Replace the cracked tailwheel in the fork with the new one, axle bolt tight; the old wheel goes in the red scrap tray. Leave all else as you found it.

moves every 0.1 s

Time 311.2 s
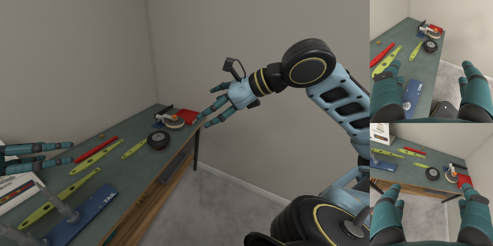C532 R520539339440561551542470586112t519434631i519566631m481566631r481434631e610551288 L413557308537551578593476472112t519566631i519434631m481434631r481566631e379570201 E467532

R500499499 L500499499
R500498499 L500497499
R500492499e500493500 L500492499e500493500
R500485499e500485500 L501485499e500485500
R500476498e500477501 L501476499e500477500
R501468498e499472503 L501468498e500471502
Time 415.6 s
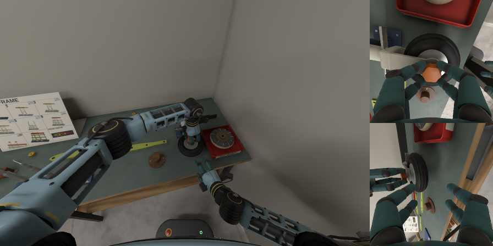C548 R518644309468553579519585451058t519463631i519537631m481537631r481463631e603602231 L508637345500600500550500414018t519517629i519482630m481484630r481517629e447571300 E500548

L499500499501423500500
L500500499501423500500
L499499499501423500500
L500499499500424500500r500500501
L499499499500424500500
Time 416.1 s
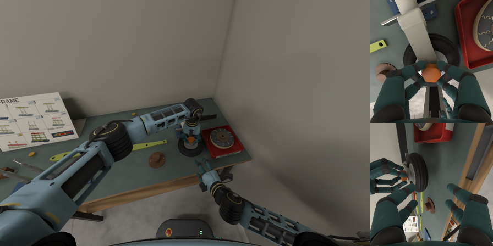C548 R518644309468553579519585451058t519463631i519537631m481537631r481463631e603602232 L508637345500600500600500497018t519517629i519482630m481483630r481517629e447573299 E500548

L499500499500423499500
L499500499500423500500e502509496
L499500499500423500500m500501499
L500499499500423500500
L500499499500423500500
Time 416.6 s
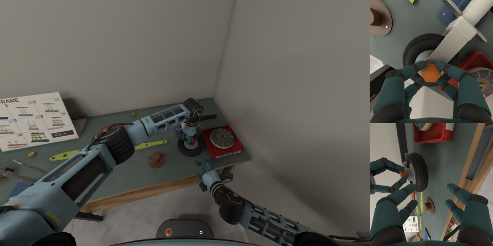C548 R518644309468553579519585451058t519463631i519537631m481537631r481463631e603602232 L508637345500600500555500584018t519517629i519482630m481483629r481517630e447576298 E500548

L499500498500423500500
L499499499500424500500
L499500499500424500500
L499500499500423500500
L499500499500423500500e505510494
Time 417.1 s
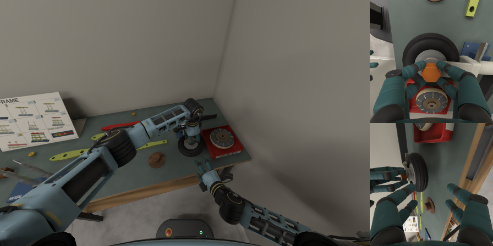C548 R518644309468553579519585451058t519463631i519537631m481537631r481463631e603602232 L508637345500600500458500591018t519517629i519482630m481484629r481517630e448578297 E500548

L499499499500423500500
L499499499500423500500
L499499499500423500500
L499500499500423500500
L499500498500427500500t500504502i500502501m500500502r500498501
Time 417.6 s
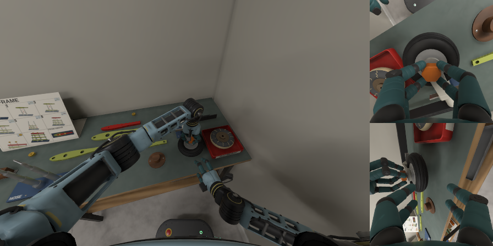C548 R518644309468553579519585451058t519463631i519537631m481537631r481463631e603602231 L508637345500600500401500512018t519517629i519482630m481484629r481517630e450582295 E500548

L499500498500445500500
L499499499500466500500i500503501m500501502r500497501
L499499499500483500500i500504501m500503501r500501501
Lt499494498i500508497m500508497r500492497
Lt499481492i500526486m500526486r500473486
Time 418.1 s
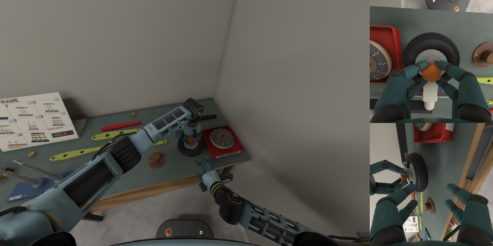C548 R518644309468553579519585451058t519463631i519537631m481537631r481463631e603602231 L508637345500600500404500472016t519518630i519486631m481486631r481515631e451583294 E500548

Lt500471485i500539471m500539472r500459471
Lt500472484i500541467m500540469r500458467
Lt499476486m500538470
L499498498501504500500t498478487m500536471r500461469
L499498498501522500500t498479488i500539470m500534473r500463471
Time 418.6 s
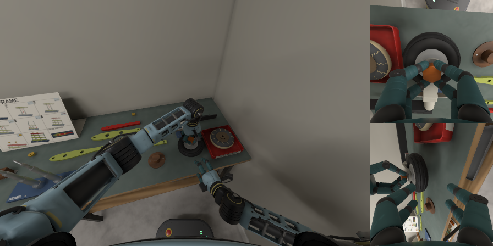C548 R518644309468553579519585451058t519463631i519537631m481537631r481463631e603602231 L508637345500600500404500474007t520511627i519488629m481492628r481510629e450583294 E500548

L499498498500542500500i500538471m500534474
L498498498500559500500
L498498498500567500500t498480489m500533475r500464473
L498498498500571500500
L498498498500572500500t498479488i500537472e497493504
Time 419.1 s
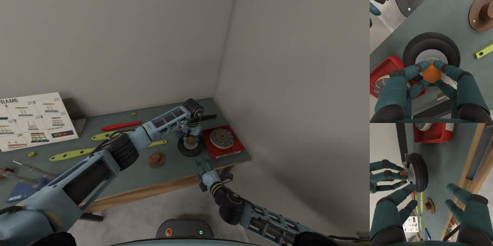C548 R518644309468553579519585451058t519463631i519537631m481537631r481463631e603602231 L508637345500600500412500548007t521511628i519488629m481492628r481510629e449581295 E500548

L498498499500572500500
L498498499500572500500
L498498499500572500500
L498498499501573500500
L498498500501573500500
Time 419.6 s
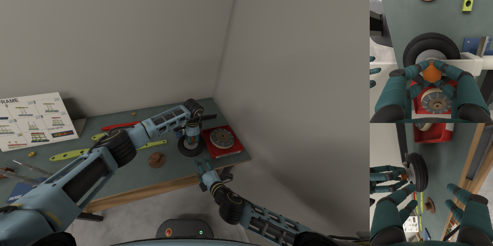C548 R518644309468553579519585451058t519463631i519537631m481537631r481463631e603602231 L508637345500600500488500599007t521511627i519488629m481492628r481510629e448578297 E500548

L498498500501573500500
L498498500500572500500t498480489i500537473m500532476r500465474
L498498501500572500500
L498498501500572500500
L499498501500572500500
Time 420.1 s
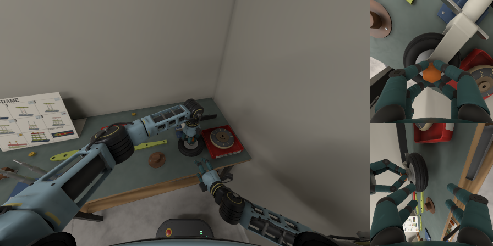C548 R518644309468553579519585451058t519463631i519537631m481537631r481463631e603602232 L508637345500600500574500568007t521511627i519488629m481492628r481510629e447575299 E500548

L499498501501572500500e500496502
L499498501501572499500
L500498501500573499500m500531476
L500498501500573500500
L500498501500573500500t497481489i500536474r500466475
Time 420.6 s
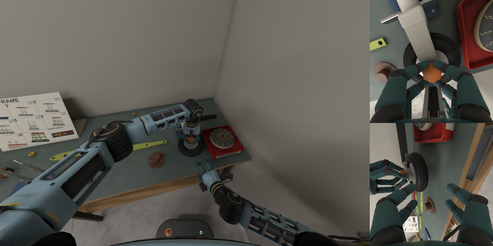C548 R518644309468553579519585451058t519463631i519537631m481537631r481463631e603602232 L508637345500600500598500480007t521511627i519488629m481492628r481510629e447574299 E500548

L501498500501571500500
L501498500500567500500
L501498500500561500500t498480489i500537473m500532476r500465474
L501498499500557500500
L501498499500555499500
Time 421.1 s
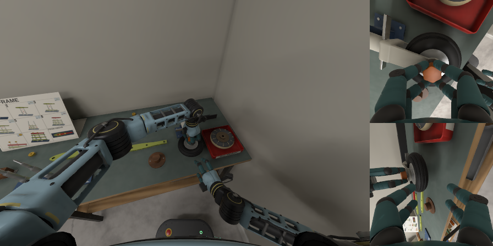C548 R518644309468553579519585451058t519463631i519537631m481537631r481463631e603602231 L507637345499600500551500414006t521510627i519488630m481493628r481510629e447571300 E500548

L501498499500554499500
L501498499500552500500t498481489i500536474m500530477r500466475
L502498498500539500500t497488494i500527484m500518487r500476485
L503497497t496505502i500506497m500495500r500499498
Lt495518505i500489501m500477505r500515503
